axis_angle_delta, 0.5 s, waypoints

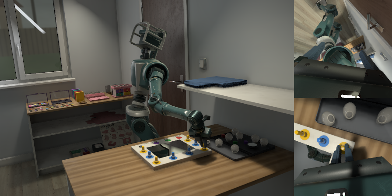R 209 -689 53, 34 35 -87, 73 -69 0, 12. L 101 362 417, 14 -57 -81, 84 -37 40, 110. Base. Camera -273 -1961 618, 14 97 -21, 99 -15 -6

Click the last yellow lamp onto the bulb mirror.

right position: -0.6 0.3 -2.2; rotation: -0.57 0.75 -0.33 1.2; gripper: 0.0
left position: 0.0 0.0 0.0
base: 0.1 0.0 0.0
